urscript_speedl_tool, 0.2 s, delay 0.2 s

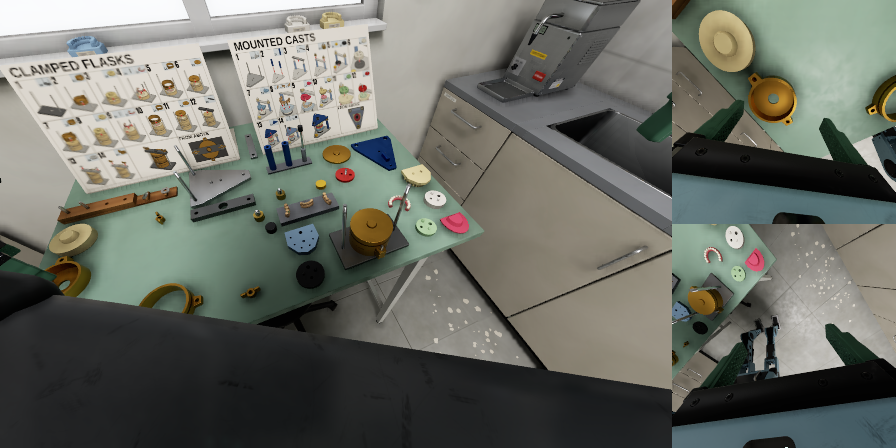R 347 108 179, 0 100 0, 99 0 -14, 110. L -550 360 176, -1 100 0, 90 1 -44, 106. Base. Head 8 54. Camera 1340, 0 81 59, 100 0 0

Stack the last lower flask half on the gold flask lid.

speedl(in_tool([0.000, 0.000, 0.000, 0.00, 0.00, 0.00]), a=5) # right
rq_move(0) # right
speedl(in_tool([-0.007, -0.009, 0.068, 0.00, 0.00, 0.00]), a=5) # left
rq_move(8) # left
set_base([0.000, 0.000, 0.00])
set_head([0.00, 0.00])
